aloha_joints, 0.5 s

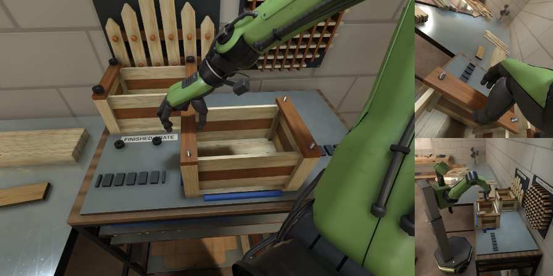R joints -18 138 122 22 101, 443 -207 1031, 6 4 -100, 52 85 7, 60, tips 15 9 124, 24 84 125, 6 84 125, -10 40 66. Torso joints 615. Base. Head -35 47. Camera 115 -46 1370, 56 -39 -73, -58 -82 0
[-0.319, 2.408, 2.137, 0.386, 1.765, 0.63, 0.015, 0.009, 0.124, 0.024, 0.084, 0.125, 0.006, 0.084, 0.125, -0.010, 0.040, 0.066, 0.615, 0.000, 0.000, 0.000, -0.614, 0.819]

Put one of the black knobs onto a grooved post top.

[-0.241, 2.440, 2.013, 0.551, 1.879, 0.46, 0.016, 0.021, 0.124, 0.023, 0.076, 0.125, 0.006, 0.077, 0.125, -0.010, 0.040, 0.064, 0.609, 0.000, 0.000, 0.000, -0.613, 0.819]
